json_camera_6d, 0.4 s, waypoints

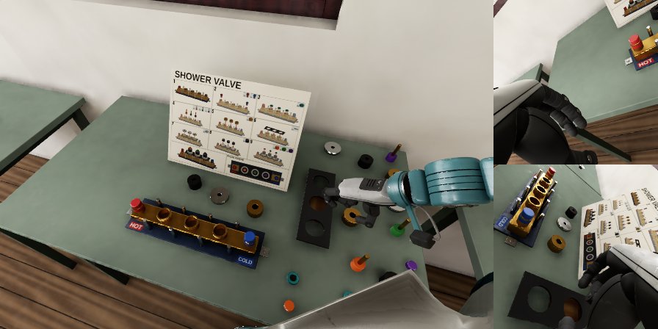R 223 113 539, 0 64 77, -78 -47 40, 28, tips 16 17 107, 16 76 108, 6 44 74. L -471 215 396, 0 65 76, 18 75 -64, 29, tips 15 -25 124, 24 -69 125, 7 -69 126. Base. Head -19 50. Camera 621, 0 -64 -77
{"right": {"position": [0.223, 0.113, 0.539], "rotation": [-0.620, 0.606, -0.499, -0.785, -0.474, 0.398], "gripper": 0.028, "thumb": [0.016, 0.017, 0.107], "index": [0.016, 0.076, 0.108], "middle": [0.006, 0.044, 0.074]}, "left": {"position": [-0.471, 0.215, 0.396], "rotation": [0.984, -0.134, 0.114, 0.176, 0.752, -0.636], "gripper": 0.029, "thumb": [0.015, -0.025, 0.124], "index": [0.024, -0.069, 0.125], "middle": [0.007, -0.069, 0.126]}, "base": [0.000, 0.000, 0.000], "head": [-0.324, 0.873]}

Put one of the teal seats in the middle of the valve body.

{"right": {"position": [0.156, 0.193, 0.538], "rotation": [-0.233, 0.746, -0.624, -0.972, -0.177, 0.151], "gripper": 0.026, "thumb": [0.016, 0.019, 0.106], "index": [0.016, 0.075, 0.108], "middle": [0.006, 0.044, 0.075]}, "left": {"position": [-0.471, 0.215, 0.396], "rotation": [0.984, -0.134, 0.114, 0.176, 0.752, -0.636], "gripper": 0.029, "thumb": [0.015, -0.025, 0.124], "index": [0.024, -0.069, 0.125], "middle": [0.007, -0.069, 0.126]}, "base": [0.000, 0.000, 0.000], "head": [-0.324, 0.873]}
